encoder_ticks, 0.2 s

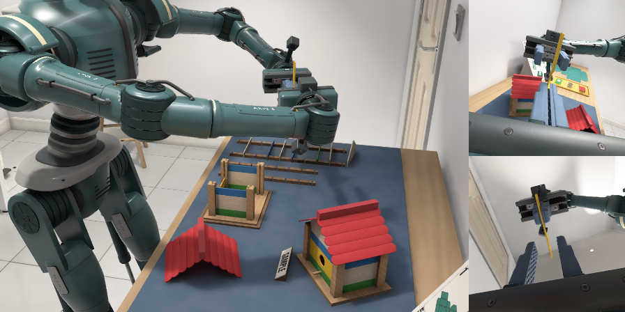R joints 84 8 -95 45 2 81 -100, 508 97 1151, -47 88 1, -88 -47 -1, 30. L joints 59 69 -75 112 9 22 -117, 486 138 1117, 45 -89 1, -89 -45 -1, 1. Torso joints 457. Base. Camera 813 -946 1513, -36 82 -44, 92 39 -1
2999,2135,963,2556,2071,2968,913,30,2716,2833,1192,3325,2152,2298,718,1,457,0,0,2048

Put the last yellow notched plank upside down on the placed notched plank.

2999,2135,962,2556,2070,2969,913,30,2712,2832,1195,3324,2155,2300,715,0,457,0,0,2048
